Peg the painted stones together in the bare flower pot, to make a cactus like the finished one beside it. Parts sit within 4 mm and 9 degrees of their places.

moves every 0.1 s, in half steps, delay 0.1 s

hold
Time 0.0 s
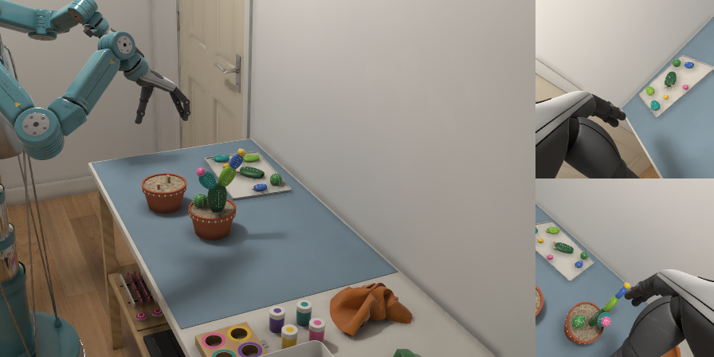C526 R439653645500600500591500541096t515488623i521606624m504606625e383641581 L390657754500600500409500459096t515512623i523394624m506394625e316633791

hold
Li501500500
Li502500500m501500500
Li502500500m502500500
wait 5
B502499496
B506496484
B512492469
B517489454
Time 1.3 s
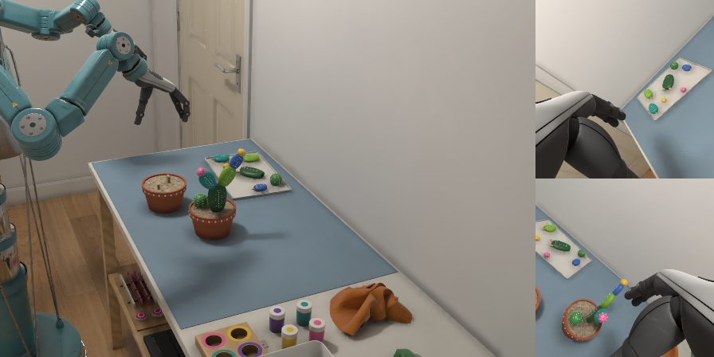C526 R439653641501600500593500538096t515488623i521606624m504606625e383641580 L394657751500600500407500462096t515512623i523394624m506394625e320633791

B522486443
B525483435
B526482430
B526482429
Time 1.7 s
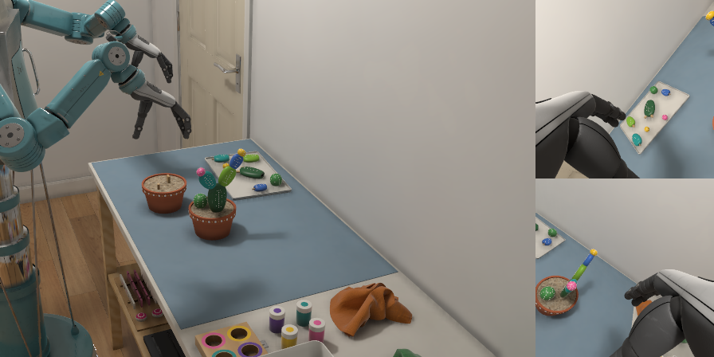C526 R443653614500600500598500521096t515488623i521606624m504606625e377641565 L418657730500600500402500479096t515512623i523394624m506394625e349633784

B525483432
B523484439
B519487449
B514491462
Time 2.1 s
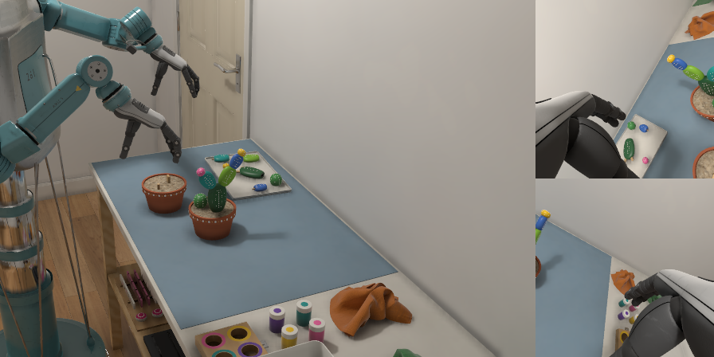C526 R442653583500600500600500501096t515488623i521606624m504606625e366641549 L440657703500600500400500499096t515512623i523394624m506394625e384633768

B509494476
B504498489
B504500490
B509500479
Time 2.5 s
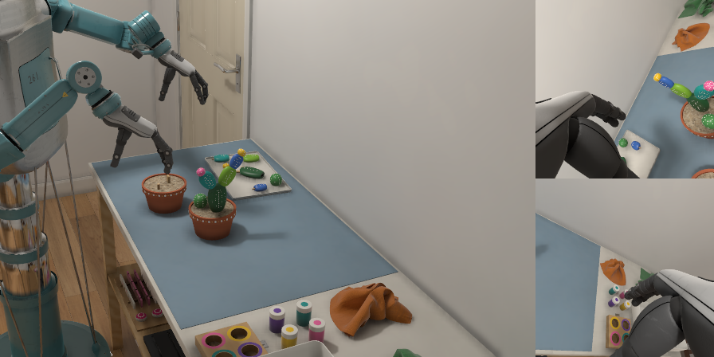C526 R439653574500600500600500494096t515488623i521606624m504606625e361641543 L445657693500600500400500506096t515512623i523394624m506394625e397633760

B517498463
B523497449
B527497438
B529497431
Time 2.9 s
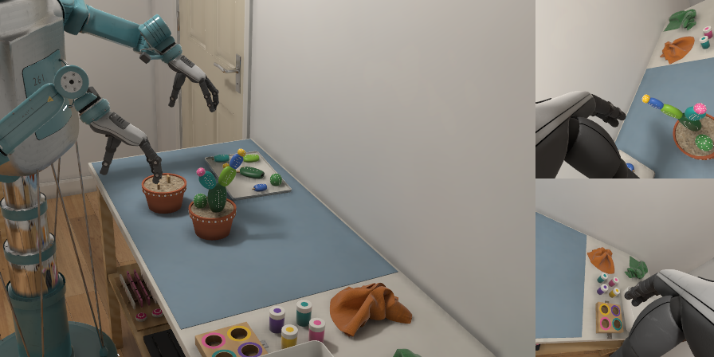C526 R435653559500600500598500482096t515488623i521606624m504606625e355641539 L456657677500600500402500518096t515512623i523394624m506394625e413633752

B531496429
B531496430
B529496433
B525497441
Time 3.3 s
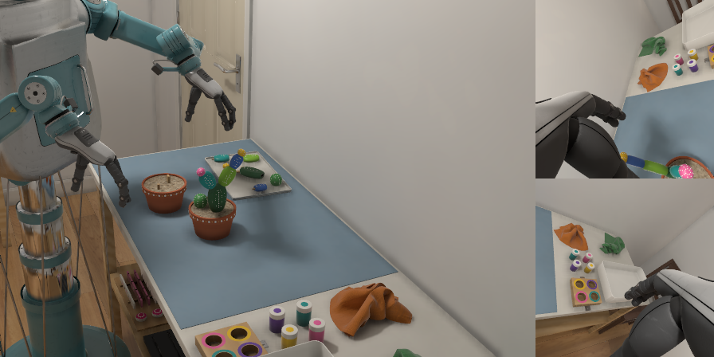C526 R424653536500600500592500462096t515488623i521606624m504606625e341641533 L470657646500600500408500538096t515512623i523394624m506394625e443633729

B520497452
B515498465
B509499479
hold
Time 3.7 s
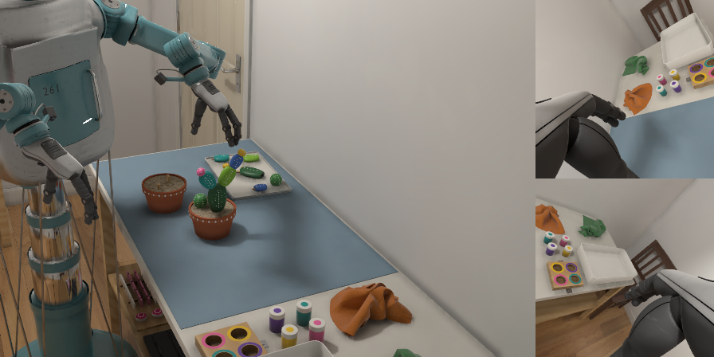C526 R415653522500600500586500450096t515488623i521606624m504606625e331641531 L474657626500600500414500550096t515512623i523394624m506394625e461633708

hold
hold
hold
hold
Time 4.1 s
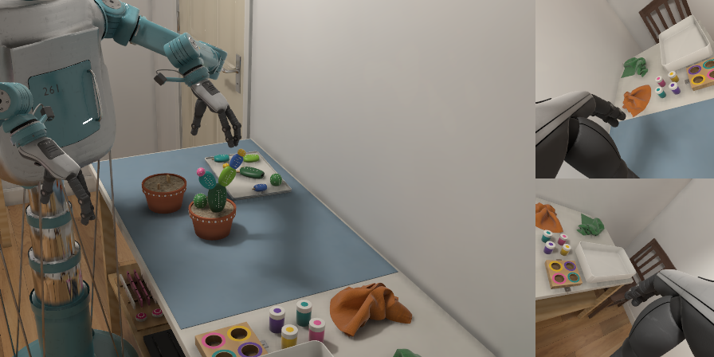C526 R414653523500600500586500449096t515488623i521606624m504606625e330641531 L474657626500600500414500551096t515512623i523394624m506394625e462633707

hold
hold
L501502498498496499500t500499500i500505501m500502500
L503504497497490501500t500493501i500510501m500507500
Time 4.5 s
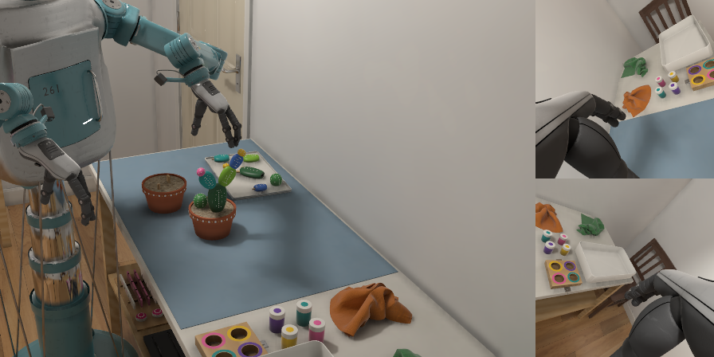C526 R414653522500600500586500449096t515488623i521606624m504606625e330641531 L474657625500600500414500551096t515512623i523395624m506394625e462633707

L506510506496482501500t500488501i501514501m500512500
L514516522493476502500t500487501i501506500m500512500
L520526545493470502500t500494500i500504500m500505500
L527534567493466502500t500496500i500502500m500505500
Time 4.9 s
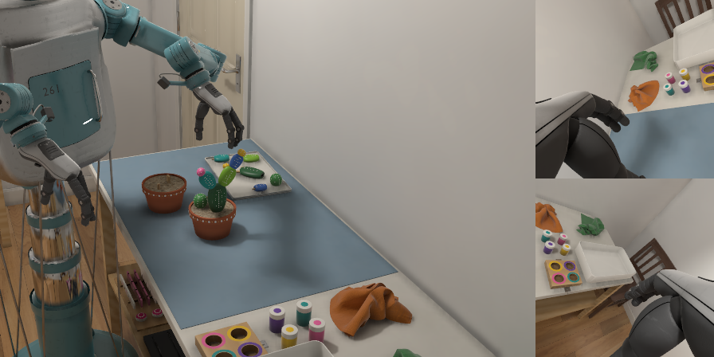C526 R414653522500600500586500449096t515488623i521606624m504606625e330641531 L476660628499600496407501538077t515499624i524408626m506407625e461635708

L532540583493464502500t500494500i500503500m500503500
L534544590493466502500t500498500i500501500m500502500
L533546594496468501500
L529548597497470501500e469482587
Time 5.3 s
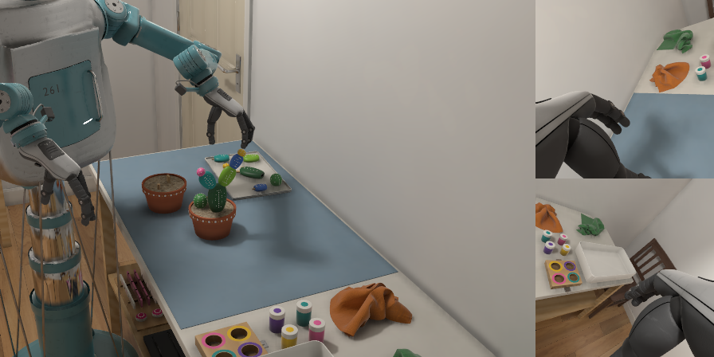C526 R414653522500600500586500449096t515488623i521606624m504606625e330641531 L483668645500600490401501513070t516495624i524410626m506409625e456637723

L527548599497472501500e468474584
L525550598497474501500e466470579
L523550597498474499500e467468571
L522550599498474499500
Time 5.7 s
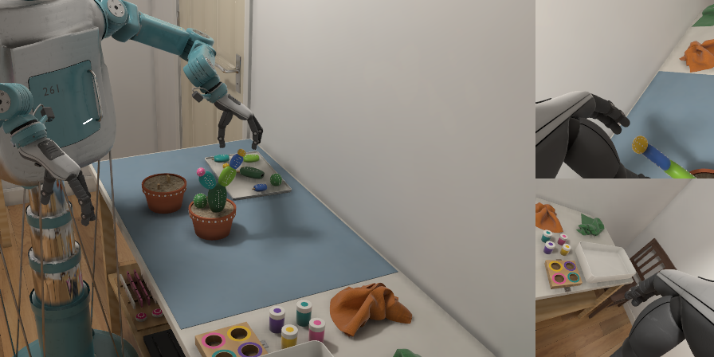C526 R414653522500600500586500449096t515488623i521606624m504606625e330641531 L488679666501599488400500493071t516496624i524410626m506409625e449633741

L518552600498474499500
L514550598497474501500
L512552600499474502500
L510552599500474500500
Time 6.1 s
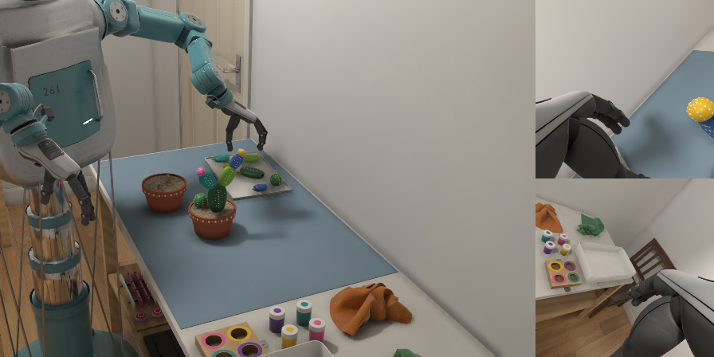C526 R414653522500600500586500449096t515488623i521606624m504606625e330641531 L491690687503599487403500474071t516496624i524410626m506409625e442624753

L508554598500472500500
L505554599498472499500
L503554599498472499500
L501554598500472500500
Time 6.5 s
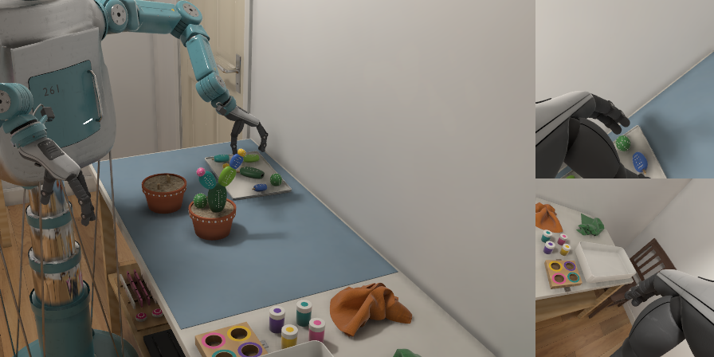C526 R414653522500600500586500449096t515488623i521606624m504606625e330641531 L493701708506599487410499456071t516496624i524410626m506409625e438617759

L500556596501470498500
L498556595501468498500
L496556590499466497500
L495556585499464497500
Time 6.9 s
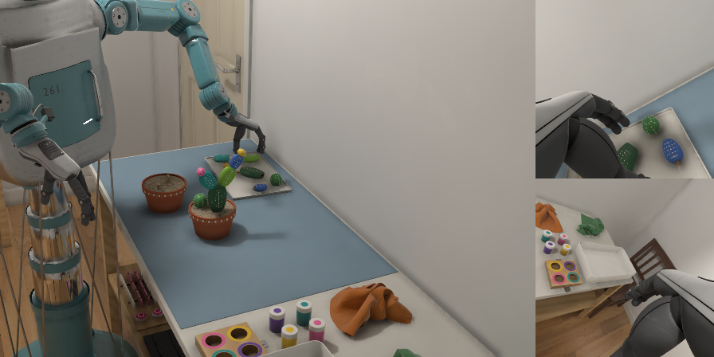C526 R414653522500600500586500449096t515488623i521606624m504606625e330641531 L492713728510599488423500437071t515496624i524410626m506409625e436616760

L495552575501462498500
L498548561501462498500
L500538542501464498500
L498528529501470498500
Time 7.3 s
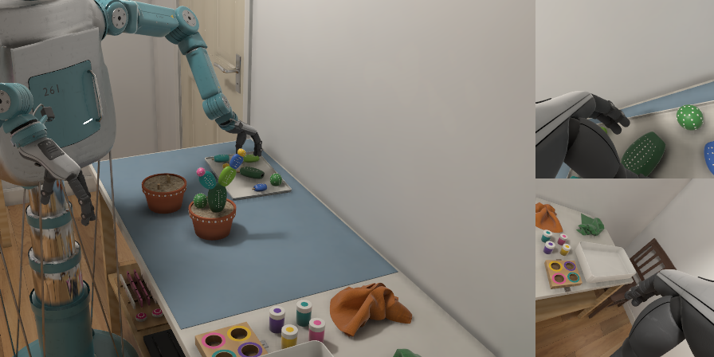C526 R414653522500600500586500449096t515488623i521606624m504606625e330641531 L492724743514599491443500418071t515496624i524410626m506409625e435621760

L498518516501478498500
L499512508501486498500
hold
L500502500500498500500
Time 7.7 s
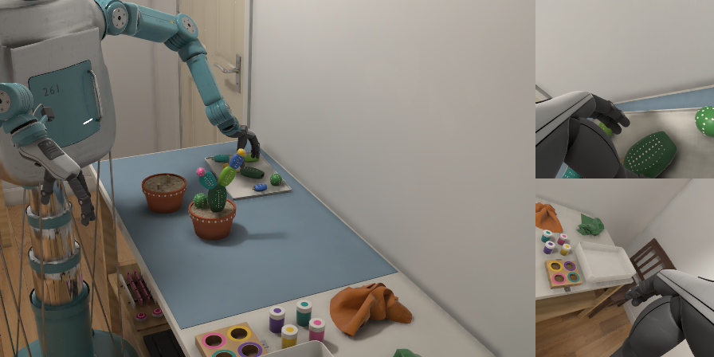C526 R414653522500600500586500449096t515488623i521606624m504606625e330641531 L491727747516598493455501411071t515496624i524410626m506409625e435627758

L501500498
hold
hold
L500506500
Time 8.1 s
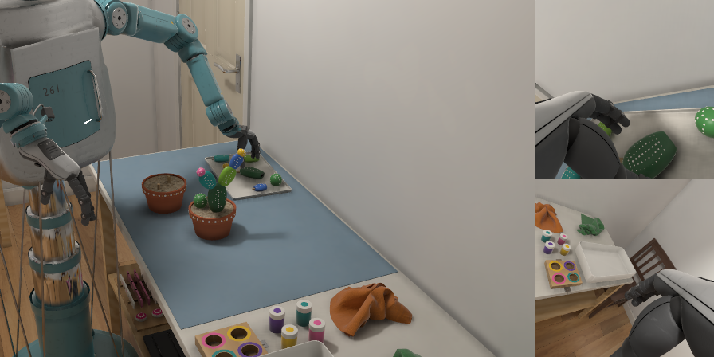C526 R414653522500600500586500449096t515488623i521606624m504606625e330641531 L492727746516598493455501410071t515496624i524410626m506409625e435627758

L501512503
L503520503
L504524501500498500500
L504530501e503524486
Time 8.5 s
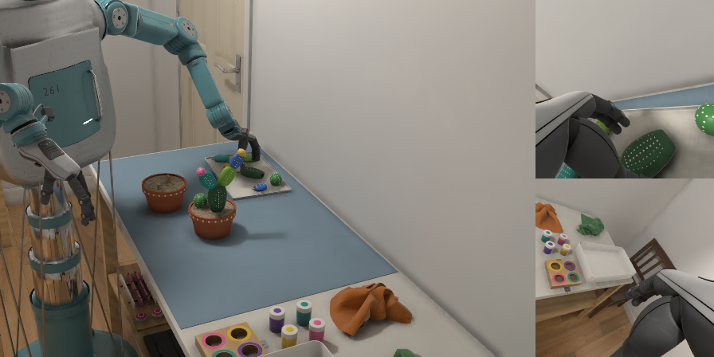C526 R414653522500600500586500449096t515488623i521606624m504606625e330641531 L492730747516598493456501410071t515496624i524410626m506409625e434629757

L503530503
L504528501
L502522501t500497500i500502500m500503500
L500516500t500495500i500504500m500505500
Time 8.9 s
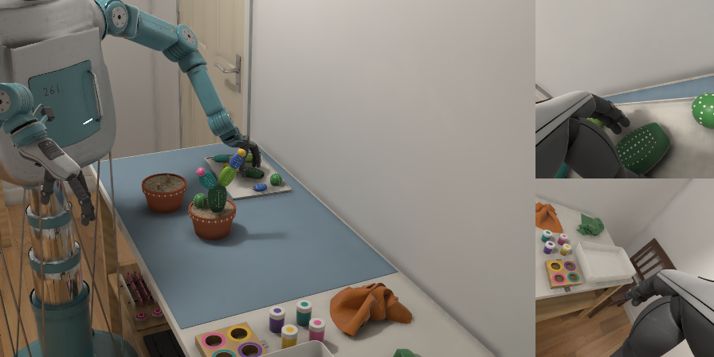C526 R414653522500600500586500449096t515488623i521606624m504606625e330641531 L493737747516598493456501410071t515496624i524410626m506409625e435634754

L501510498i500504500
Lt500499500i500499500m501500500
Lt500494500i500502500m500503500
Lt500489500i500505500m500505500
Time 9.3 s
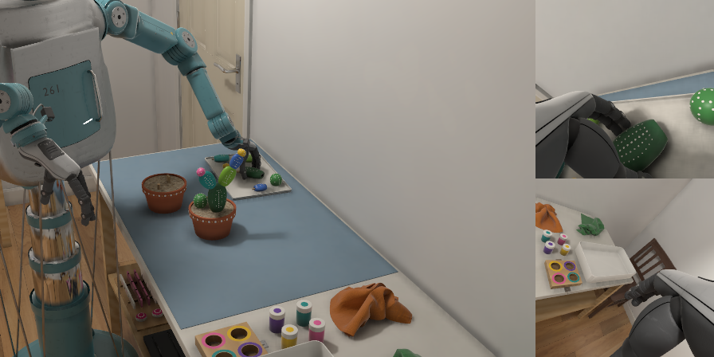C526 R414653522500600500586500449096t515488623i521606624m504606625e330641531 L493738747516598493456501410064t516492624i524412626m506413625e434636753

Lt500483499i499509500m500509499
Lt501481497i499511499m500510498
Lt501483497m500510498
Lt501481496i499512499m500513498
hold
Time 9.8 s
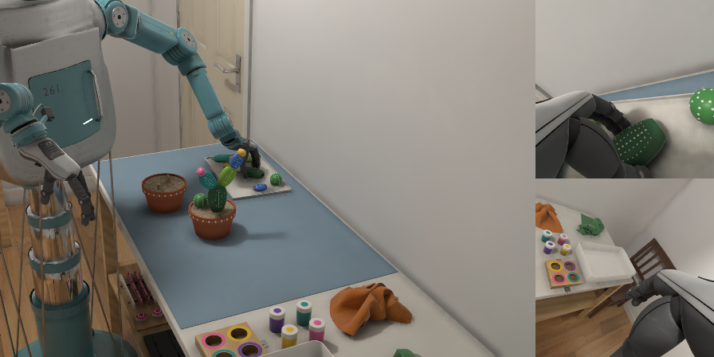C526 R414653522500600500586500449096t515488623i521606624m504606625e330641531 L493738747516598493456501410050t516483624i523418625m506418625e434637753

hold
L500500500t501480496
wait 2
L500494500
L500486500
L500472500501498503500
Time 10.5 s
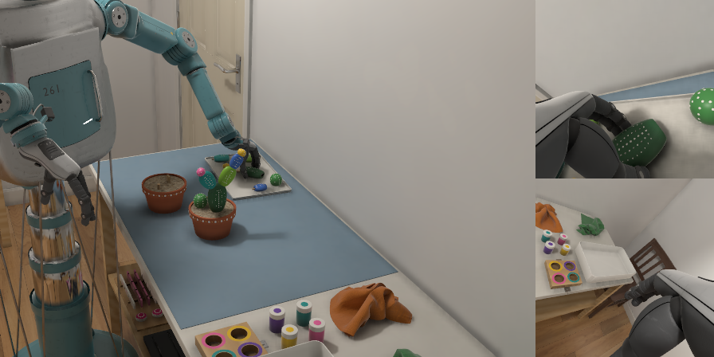C526 R414653522500600500586500449096t515488623i521606624m504606625e330641531 L493738747516598493456501410050t515484624i523419626m506419625e434636753

L500462500500496506500
L501454498499494515500
L499450497499492521500
L496448494497488527500
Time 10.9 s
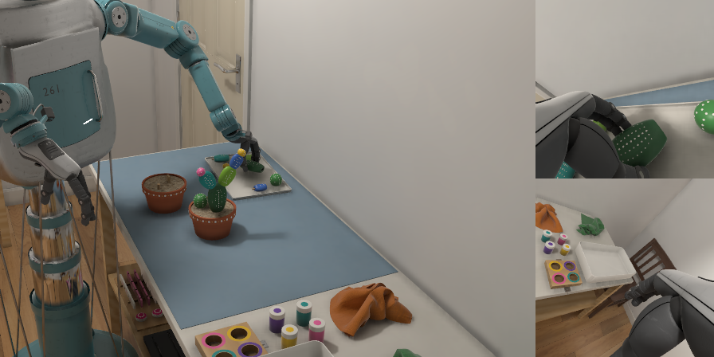C526 R414653522500600500586500449096t515488623i521606624m504606625e330641531 L492731747511599494459499409050t515484624i523419626m506419625e436631756

L490450492498486531500
L485454488497486533500
L480456484496486535500
L473456480498486535500
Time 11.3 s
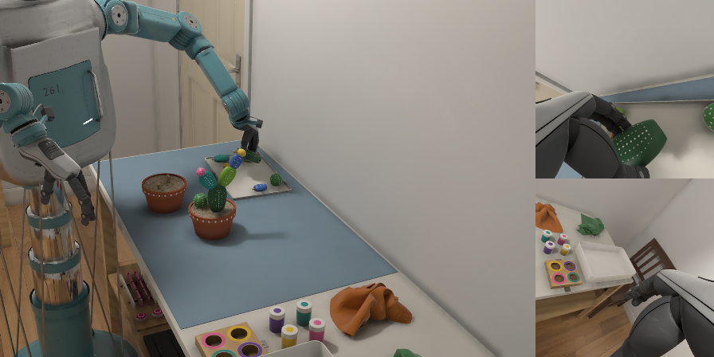C526 R414653522500600500586500449096t515488623i521606624m504606625e330641531 L490721745491599492469489406050t515484624i523419626m506419625e438625756

L470458477498486535500
L463460472498488535500
L459462471498486535500
L455464465500486536500
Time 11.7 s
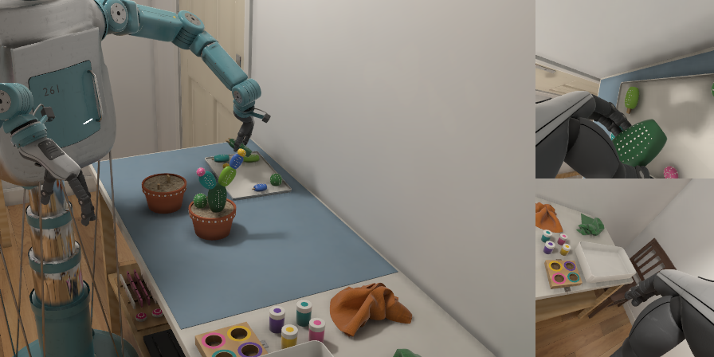C526 R414653522500600500586500449096t515488623i521606624m504606625e330641531 L482712740467594487482481404050t515484624i523419626m506419625e440624755

L450468461501486534500
L447470458501488534500
L444472455500488536500
L441474452500486536500e510514482
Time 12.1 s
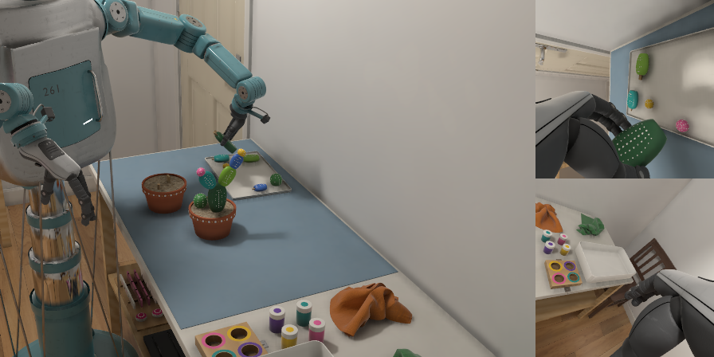C526 R414653522500600500586500449096t515488623i521606624m504606625e330641530 L471704732446583483497478403050t516484624i523419626m506419625e442626752

L438476446500486536500e516508480
L439480445501486534500e519506477
L438484440503486535500e523506472
L439490438503486535500e526504469
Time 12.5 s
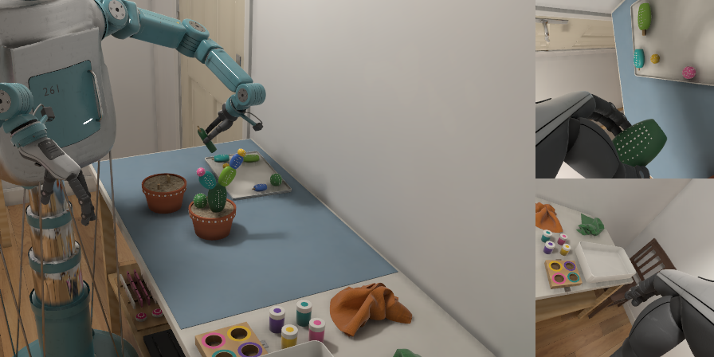C526 R414653522500600500586500449096t515488623i521606624m504606625e330641531 L458699720429567476512479403050t516484624i523419626m506419625e445629748

L440494436503486535500e525508464
L443502440503486535500e520518461
L447510441503486535500e517526457
L454520445503484535500e512536453
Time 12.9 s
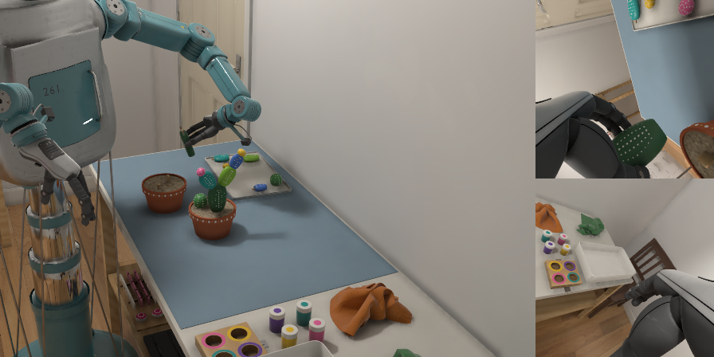C526 R414653522500600500586500449096t515488623i521606624m504606625e330641531 L445697707417547470526485405050t516484624i524419626m506419625e450631741

L460528452503484533500e512536449
L468532465502488530500e508536448
L477534475501490526500e505532449
L486528485502492518500e505526457
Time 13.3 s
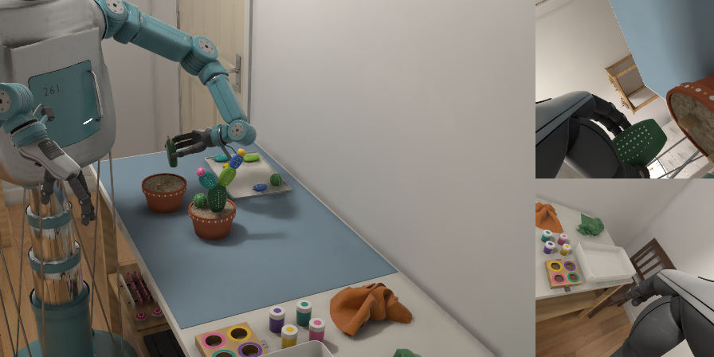C526 R414653522500600500586500449096t515488623i521606624m504606625e330641531 L436701696412527462539495408050t516484624i524419626m506419625e452638730

L494520492502494511500e504516470
L499510497e503506484
hold
hold
